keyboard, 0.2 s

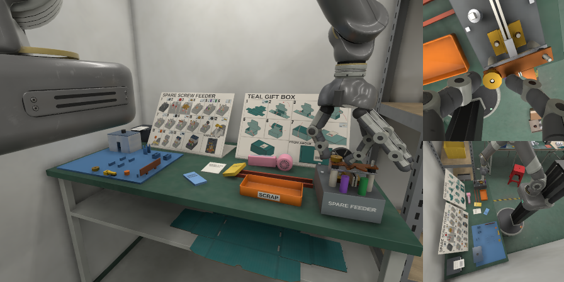R 302 177 498, 0 100 -1, 71 -1 -71, 31, tips 0 -28 176, 30 123 159, 0 26 178, -30 124 158. Base. Camera 1130, 0 27 96, 100 1 0

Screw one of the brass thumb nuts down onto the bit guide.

> w1 q25 x1 index 0 1 -1
